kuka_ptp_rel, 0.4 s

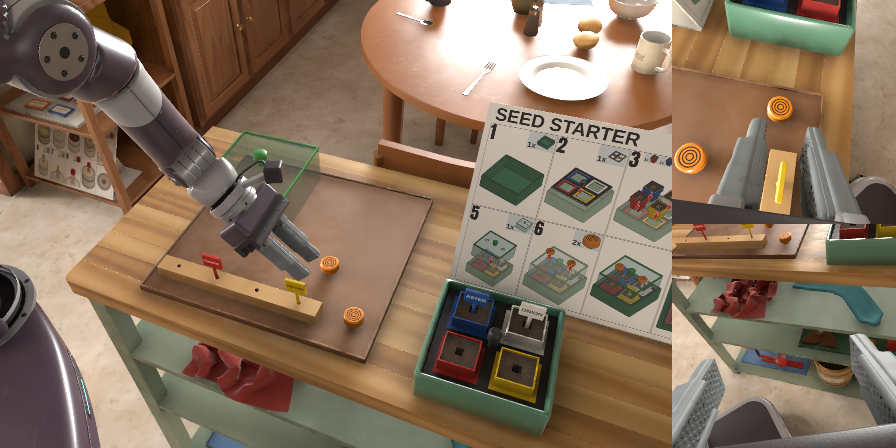R joints 53 48 13 130 65 55 -8, 290 -217 1024, 33 80 -50, 92 -40 -4, 94. L joints 36 11 86 61 -102 -47 -149, 437 263 968, 52 -50 -69, -70 -71 -1, 27. Torso joints 831. Base. Camera 284 -286 1609, 25 66 -71, 92 -39 -4

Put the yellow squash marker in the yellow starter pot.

L: PTP_REL {A1 5.83, A2 -0.89, A3 0.97, A4 1.61, A5 -3.44, A6 -1.85, A7 -3.09}
